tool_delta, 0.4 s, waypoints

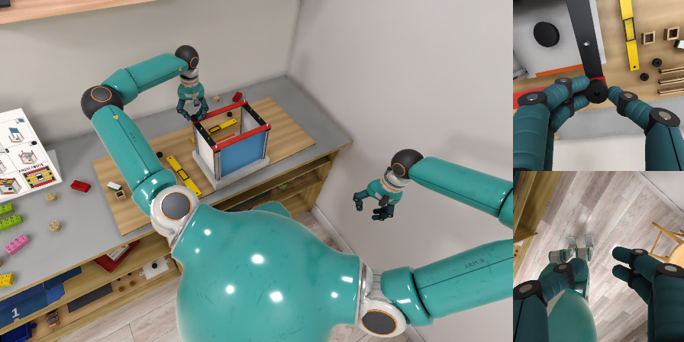R 399 737 433, 0 100 3, 93 1 -38, 31, tips 0 -25 145, 12 23 147, -12 23 147. L -174 739 806, 0 100 0, -94 0 -34, 19, tips 0 18 145, 12 -18 147, -12 -17 147. Base. Camera 1001, 6 79 61, 100 -8 0

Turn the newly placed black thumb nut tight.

R500500500500500500499t500501500i500499500m500499499 L499499500500500603483t500486494i500512495m500511496
